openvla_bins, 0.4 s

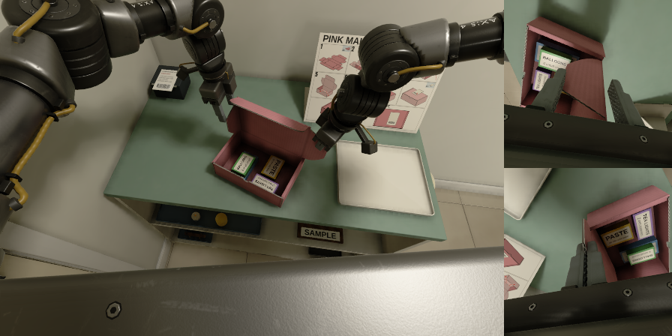R 187 -64 653, -10 34 93, -67 67 -32, 2. L -73 -170 707, 15 51 85, 33 -83 44, 58. Base. Camera 730, 0 -49 -87

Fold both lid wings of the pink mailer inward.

130 123 131 128 124 124 0 129 126 129 128 128 128 171 128 128 128
